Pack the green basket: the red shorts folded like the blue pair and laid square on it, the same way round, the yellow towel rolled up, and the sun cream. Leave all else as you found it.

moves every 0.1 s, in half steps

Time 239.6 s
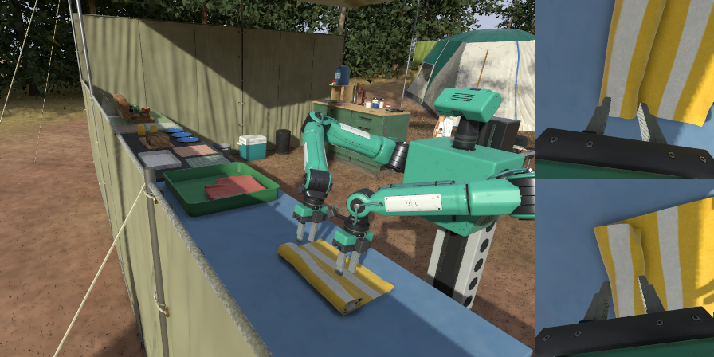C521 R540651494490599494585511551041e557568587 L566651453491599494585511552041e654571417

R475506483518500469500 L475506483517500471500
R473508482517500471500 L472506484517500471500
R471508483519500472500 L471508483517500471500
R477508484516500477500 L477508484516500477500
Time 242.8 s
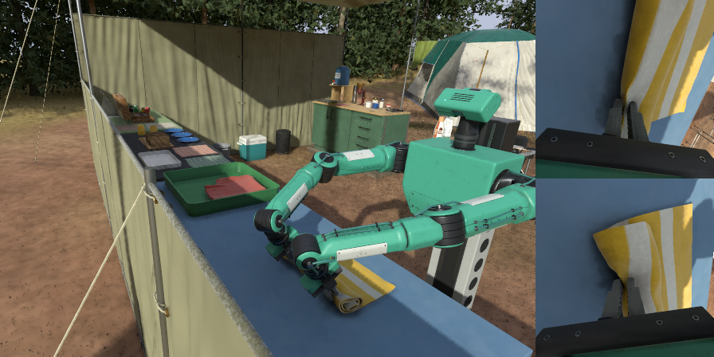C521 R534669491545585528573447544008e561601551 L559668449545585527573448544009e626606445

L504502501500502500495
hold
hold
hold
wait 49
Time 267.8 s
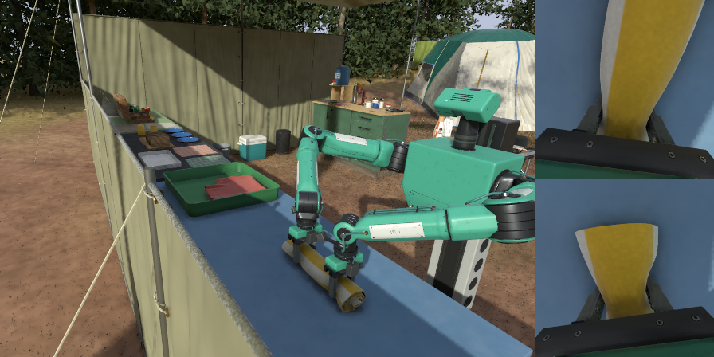C521 R541671499500600500586500552054e553583585 L566671456500600500585500552056e646586419

R502498501500500500497 L503498499500500500497
hold
hold
hold
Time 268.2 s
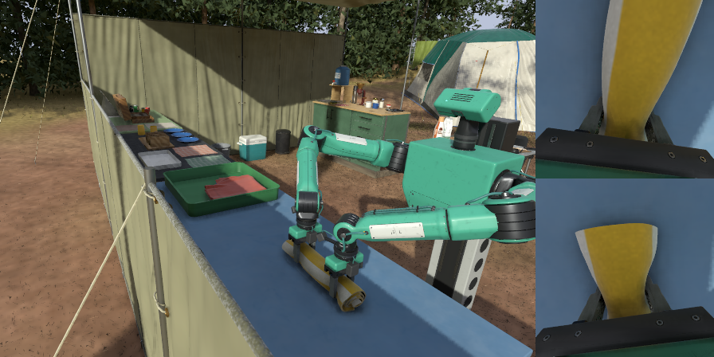C521 R541671499500600500586500552052e553583585 L566671456500600500585500552053e647586419

R502498501499500502490 L502500501500500500490
hold
R502500501500500500500 L502500501500500500497
hold
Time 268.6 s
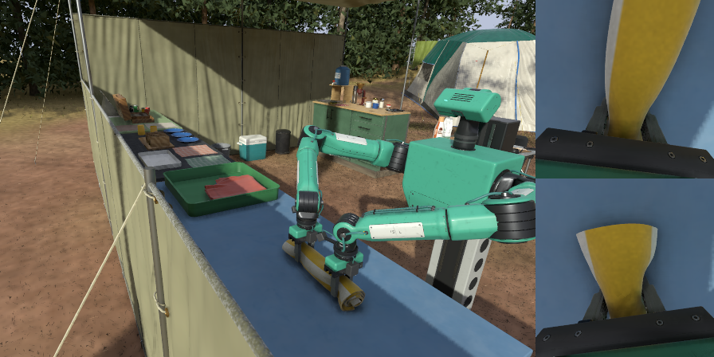C521 R541671499500600499586500552042e553582585 L566671456500600500585500552042e646586419

L503500499
R503500499500500500490 L503500499499500502490
L503500499499500502490
R502500501 L503500499
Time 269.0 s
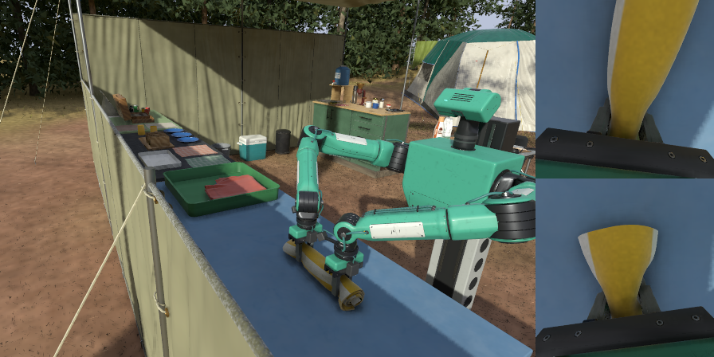C521 R541671499500600499586500552034e553583585 L566671456500600500585500552035e647586419

hold
hold
L503500499500500500490
L503500499500500500490
L501500498500500500504
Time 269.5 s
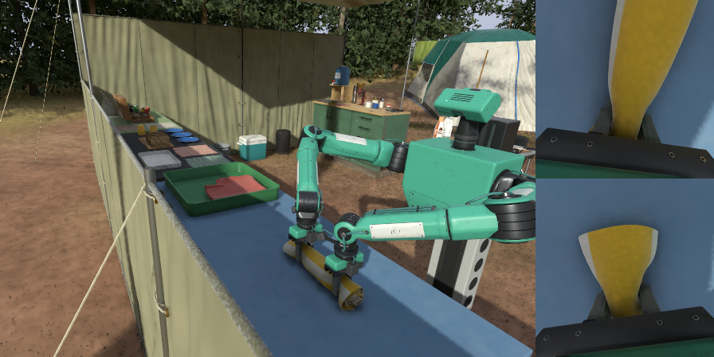C521 R541671499500600499586500552034e553583585 L566671456500600500585500552036e647586419

hold
L503500499
L503500499
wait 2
R503484499 L501486498
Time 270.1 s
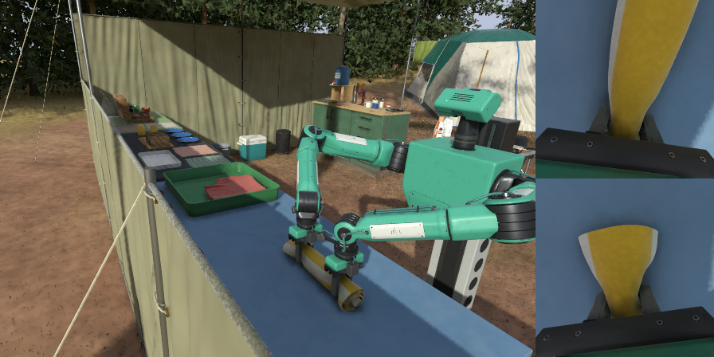C521 R541671499500600500586500552034e553583585 L566671456500600500585500552036e647586419

R501468498502500501500 L500470500e496484507
R499452497502500501503 L497452498
R495440497 L492440497500500500500
R491450496500500500497 L488450497
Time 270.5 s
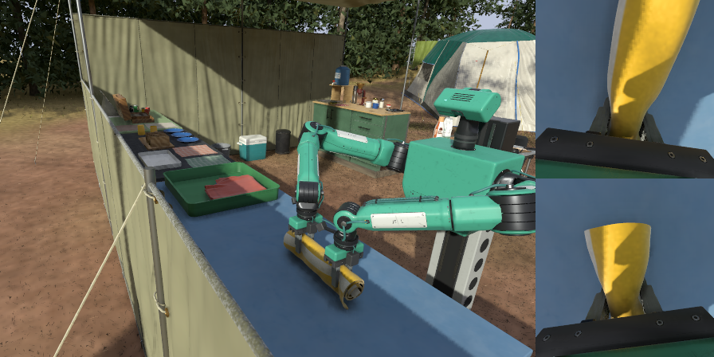C521 R540660498500600500586500552036e554578586 L564660455500600500585500552035e647581419

R494474498 L493476500
hold
hold
hold
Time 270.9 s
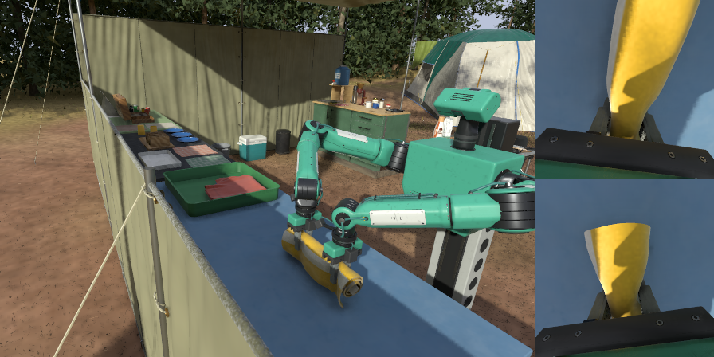C521 R539659498500600500586500552034e554577586 L563659455500600500585500552035e647580420

hold
R502498501500500500503
hold
R502498501500500500497
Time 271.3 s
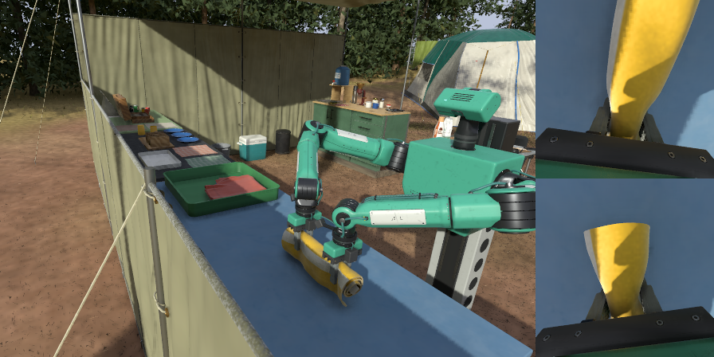C521 R539659498500600500586500552037e554577586 L563659455500600500585500552035e647580420

R502496501500500500490 L502496501500500500493
R496490499 L494490498500502500500
R487482498500502500500 L482482495
R476474496500504500500 L470474494500504500500
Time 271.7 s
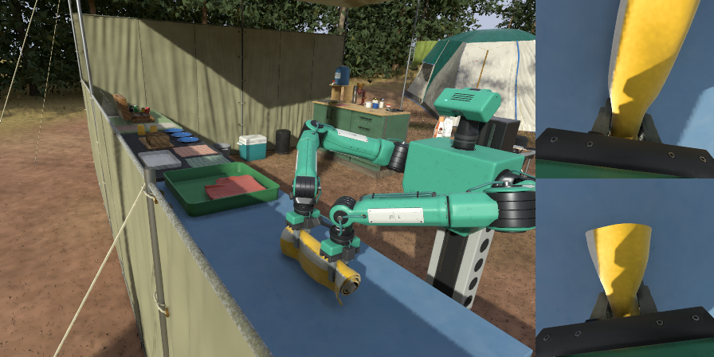C521 R537657497500600500586500551030e554577586 L560657454500600500586500551032e646580421

R469468496500506500500 L462468492500506500500
R466466497500506500500 L460466492500506500508
R466466497500506500503 L460466492500506500500
R467464495500506500500 L458464491499506502500
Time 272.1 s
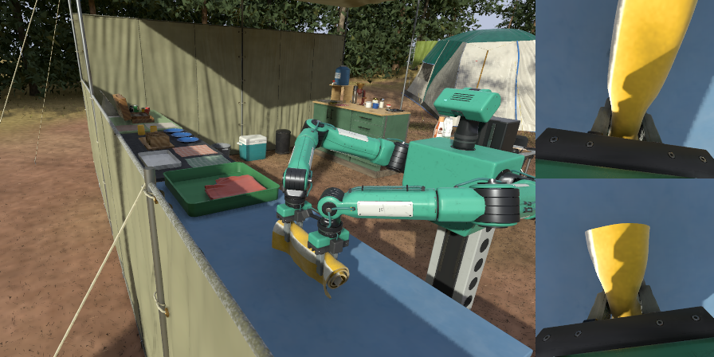C521 R529650496500600500588500547034e555576584 L551650453501600500588499547032e641581426

R467464495500506500495 L458464491501506503500e469498539
R467464495500506500500 L461464491499506502500
R467466495501506503500 L461464491499506502500
R466466494501506503500 L458464491500506500500
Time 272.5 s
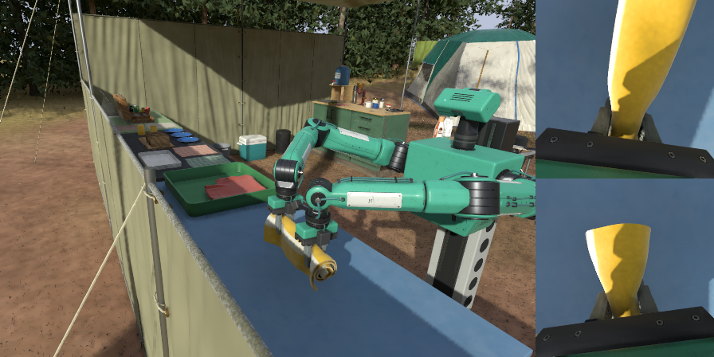C521 R521642495500600500590500543031e555574582 L541642451500600500591500542032e635580434

R467466495500506500500 L460466492500506500500
R473472497500504500496 L468474493
R484480499500504500509 L480480494499502502500
R494488498 L492486497
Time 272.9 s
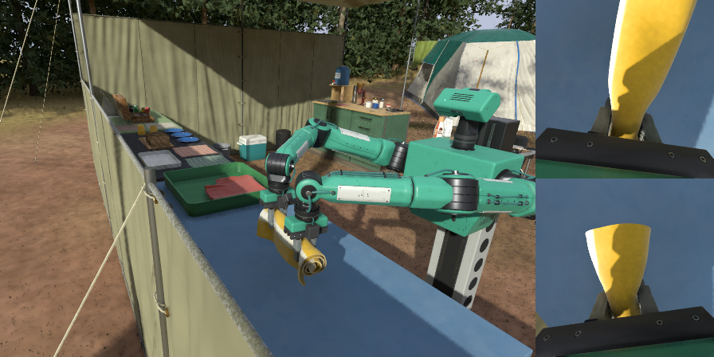C521 R516637495500600500592500540031e556574579 L534637449500600500592500540032e629582444

L500494500
R503496499
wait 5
L506498499
hold
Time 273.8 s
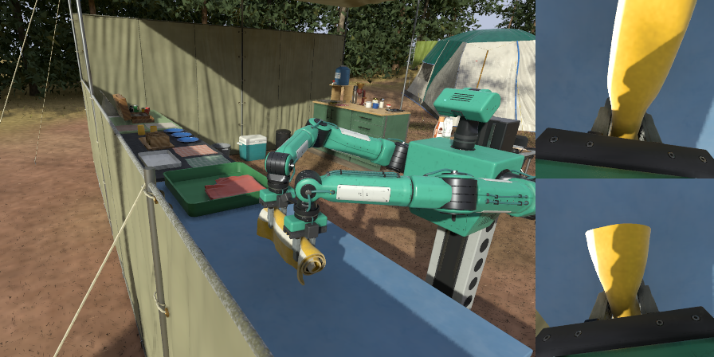C521 R516637494500600500592500540031e556573578 L534637449500600500592500540032e628582445

L506496499
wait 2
L504498501
hold
B500499500
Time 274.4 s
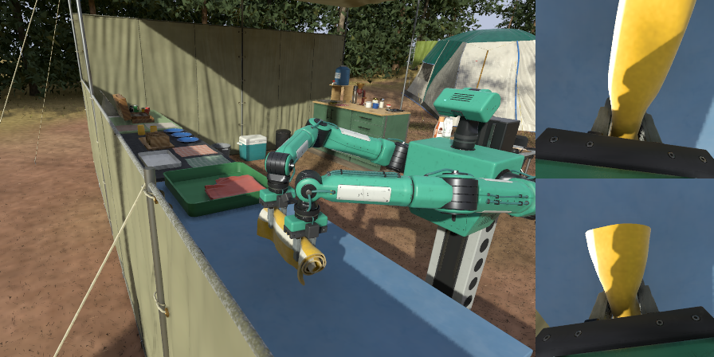C521 R516637494500600500592500540031e556573578 L534637449500600500592500540032e628582445

B500495500
B500489501
B500483502
B500478502
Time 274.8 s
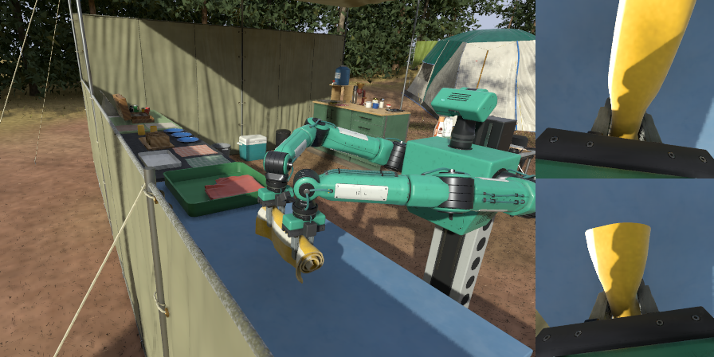C521 R514637497500600500592500540031e554573582 L533637452500600500592500540032e627582448

B499473502
B499468503
B500463504
B500459504
